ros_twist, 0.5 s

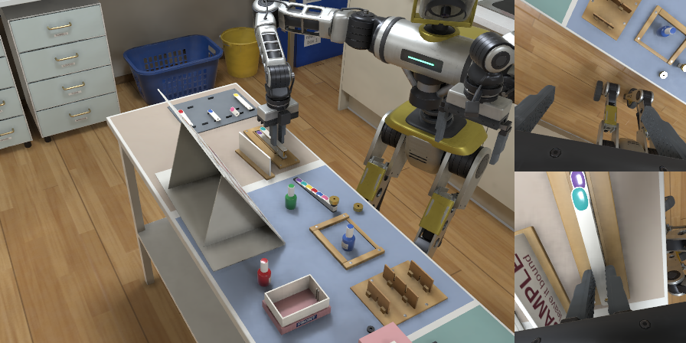R 330 -296 45, 0 0 -100, -95 31 0, 15. L 375 256 302, 0 0 -100, 0 -100 0, 110. Base. Camera 1351 576 950, -58 -54 -61, -68 73 -1

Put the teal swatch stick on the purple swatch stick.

right_twist: {linear: {x: 0.000, y: 0.000, z: -0.040}, angular: {x: 0.00, y: 0.00, z: 0.00}}
right_gripper: {position: 0.000}
left_twist: {linear: {x: 0.000, y: 0.000, z: 0.000}, angular: {x: 0.00, y: 0.00, z: 0.00}}
left_gripper: {position: 0.110}
cmd_vel: {linear: {x: 0.000, y: 0.000}, angular: {z: 0.000}}
